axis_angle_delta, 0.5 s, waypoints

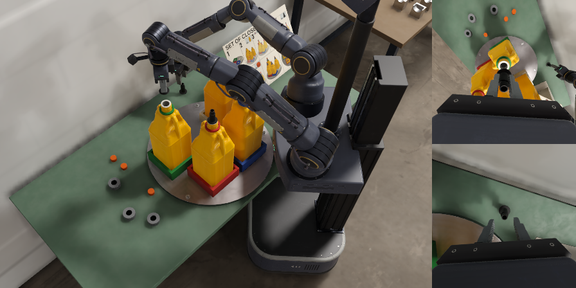R 585 -399 83, 0 1 -100, -36 -93 -1, 42. L 587 -2 458, 0 0 -100, 18 -98 0, 20. Base. Camera 346 1067 1620, 3 -58 -81, -100 -5 0

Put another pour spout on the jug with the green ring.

right position: 0.0 0.0 -3.0
left position: 0.0 0.0 -3.0; rotation: -0.09 -0.44 -0.89 0.3; gripper: 0.0
base: 0.0 0.0 0.1
